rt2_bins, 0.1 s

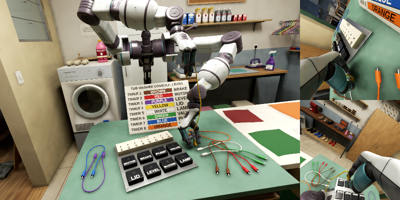R 747 112 391, -1 4 -100, 100 -1 -1, 0, tips 20 42 152, 27 69 155, 9 56 79. L 762 148 25, 42 29 -86, -35 93 14, 9, tips 22 -37 153, 23 -79 155, 9 -54 93. Base. Camera 1442 -127 536, -93 8 -35, 11 99 -7

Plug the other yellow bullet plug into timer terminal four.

0 128 128 128 128 128 128 255 128 128 128 128 128 128 128 128 128 128 128 128 128 124 123 235 128 128 128 128 128 128 128 128 128 128 128 128
